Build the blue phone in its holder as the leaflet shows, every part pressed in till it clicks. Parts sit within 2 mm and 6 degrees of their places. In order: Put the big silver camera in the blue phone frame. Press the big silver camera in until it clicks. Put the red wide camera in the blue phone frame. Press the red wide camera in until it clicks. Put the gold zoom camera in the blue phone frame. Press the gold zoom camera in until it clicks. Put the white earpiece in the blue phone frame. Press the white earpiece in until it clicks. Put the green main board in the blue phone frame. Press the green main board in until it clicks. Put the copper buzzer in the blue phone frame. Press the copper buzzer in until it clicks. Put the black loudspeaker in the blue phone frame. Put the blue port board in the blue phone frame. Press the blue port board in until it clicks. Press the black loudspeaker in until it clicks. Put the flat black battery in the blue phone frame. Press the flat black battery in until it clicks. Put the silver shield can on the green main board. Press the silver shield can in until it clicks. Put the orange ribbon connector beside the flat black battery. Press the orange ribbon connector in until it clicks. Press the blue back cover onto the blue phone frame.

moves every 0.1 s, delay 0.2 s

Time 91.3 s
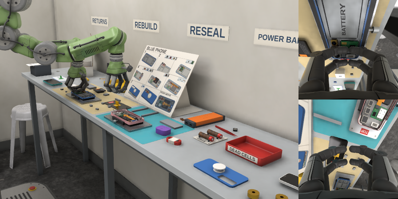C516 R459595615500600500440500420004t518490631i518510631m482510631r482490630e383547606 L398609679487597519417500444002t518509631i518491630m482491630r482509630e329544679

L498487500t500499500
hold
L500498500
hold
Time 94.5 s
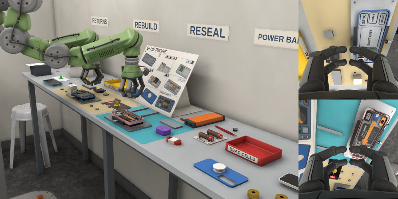C516 R480594589500600500441500420004t518490631i518510631m482510631r482490630e406547580 L422602677500600500415500447004t518510631i518489631m482490631r482510631e347546662

B505441501
B505439501
B505437500
B506435500
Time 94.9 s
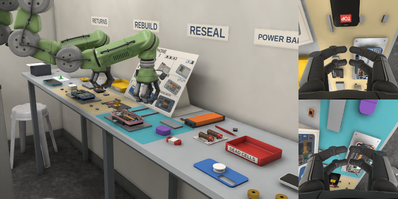C516 R499594567500600500441500419004t518490631i518510631m482510631r482490630e422547560 L441602655500600500416500447004t518510631i518489631m482490631r482510631e364546643

B506434500
B506433501
B506434501
B506435501
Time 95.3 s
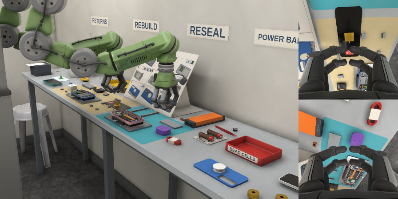C516 R516594548500600500441500419004t518490631i518510631m482510631r482490630e441547539 L457602636500600500416500446004t518510631i518489631m482490631r482510631e382546621

B505436500
B505437500
B505439500
B505441501
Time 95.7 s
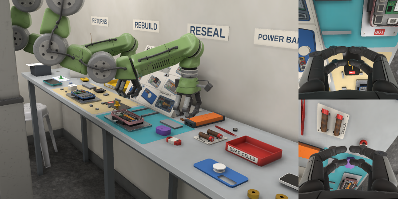C516 R534594527500600500441500419004t518490631i518510631m482510631r482490630e459547517 L475602615500600500416500446004t518510631i518489631m482490631r482510631e400546600

B505444501
B505446500
B505450500
B504455500
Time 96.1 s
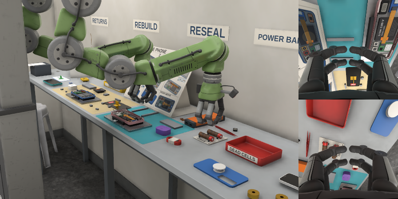C516 R550595508500600500441500419004t518490631i518510631m482510631r482490630e475547499 L491602596500600500416500446004t518510631i518489631m482490631r482510631e416546581

B503459501
B503462501
B503467500
B503472500
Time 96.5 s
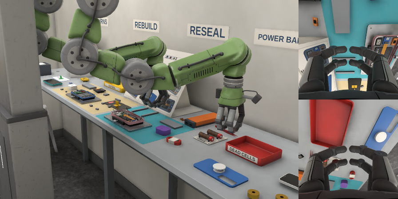C516 R562594495500600500441500419004t518490631i518510631m482510631r482490630e487547485 L503602582500600500416500446004t518510631i518489631m482490631r482510631e428546567

B502477500
B501482500
B501488500
B501494500
